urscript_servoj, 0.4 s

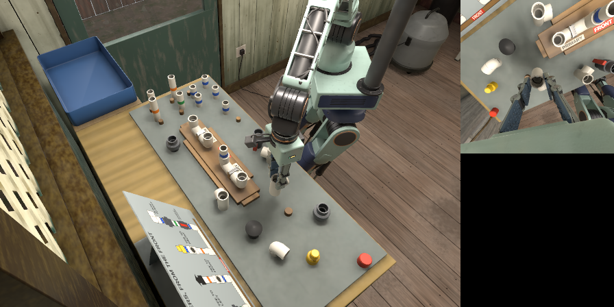R joints -62 34 5 91 -3 55 46, 253 489 157, 0 1 -100, 37 -93 -1, 33. Torso joints 415. Base. Camera 362 1001 926, 3 -61 -79, -100 -3 -1
servoj([-1.0756, 0.5928, 0.0883, 1.5908, -0.0536, 0.9528, 0.7990])
rq_move(195)
set_torso([0.415])
set_base([0.000, 0.000, 0.0000])

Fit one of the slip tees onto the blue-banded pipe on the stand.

servoj([-0.9277, 0.5068, 0.0726, 1.6055, -0.0419, 1.0263, 0.6408])
rq_move(255)
set_base([0.000, 0.000, 0.0001])
